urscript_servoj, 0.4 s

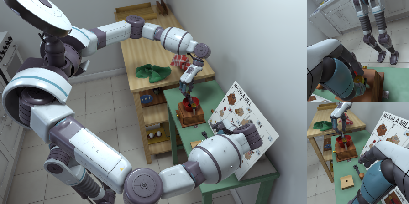R joints 79 37 -74 75 120 -74 -31, 676 -87 191, -54 19 -82, 34 94 0, 119, tips 21 -14 152, 30 130 154, 6 130 154. L joints 85 58 -87 88 117 -87 -106, 591 332 151, 0 0 -100, 68 73 0, 18, tips 22 -38 153, 33 -76 155, 9 -76 154. Torso joints 543. Base. Camera 516 -918 1111, -8 77 -63, 99 2 -11
servoj([1.3726, 0.6523, -1.2847, 1.3151, 2.0870, -1.2892, -0.5460]) # right
rq_move(0) # right
set_thumb([0.021, -0.014, 0.152]) # right
set_index([0.030, 0.130, 0.154]) # right
set_middle([0.006, 0.130, 0.154]) # right
servoj([1.4820, 1.0049, -1.5103, 1.5388, 2.0433, -1.5247, -1.8564]) # left
rq_move(217) # left
set_thumb([0.022, -0.038, 0.153]) # left
set_index([0.033, -0.076, 0.155]) # left
set_middle([0.009, -0.076, 0.154]) # left
set_torso([0.543])
set_base([0.000, 0.000, 0.0000])

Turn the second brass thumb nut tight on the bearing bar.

servoj([1.3749, 0.6535, -1.2843, 1.3188, 2.0862, -1.2885, -0.5433]) # right
set_middle([0.006, 0.130, 0.155]) # right
servoj([1.5215, 0.9247, -1.5513, 1.5148, 1.9527, -1.7268, -2.1718]) # left
rq_move(253) # left
set_thumb([0.024, -0.065, 0.144]) # left
set_index([0.031, -0.064, 0.150]) # left
set_middle([0.008, -0.064, 0.149]) # left
set_base([0.000, 0.000, 0.0004])
